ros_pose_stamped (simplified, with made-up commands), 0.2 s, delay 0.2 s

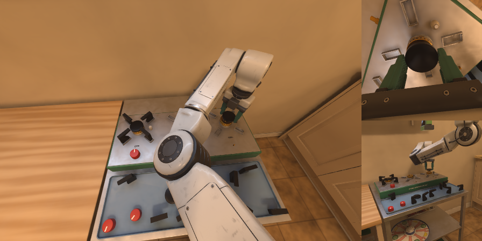R 878 54 914, -1 0 -100, -56 -83 1, 56. Base. Head 10 54. Camera 514 208 1328, 58 10 -81, 17 -98 0
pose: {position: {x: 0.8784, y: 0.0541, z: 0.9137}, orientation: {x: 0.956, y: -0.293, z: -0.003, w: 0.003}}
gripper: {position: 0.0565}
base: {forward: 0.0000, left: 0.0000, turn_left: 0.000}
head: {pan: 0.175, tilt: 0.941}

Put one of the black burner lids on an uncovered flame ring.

pose: {position: {x: 0.8793, y: 0.0553, z: 0.9073}, orientation: {x: 0.956, y: -0.293, z: 0.001, w: 0.001}}
gripper: {position: 0.0466}
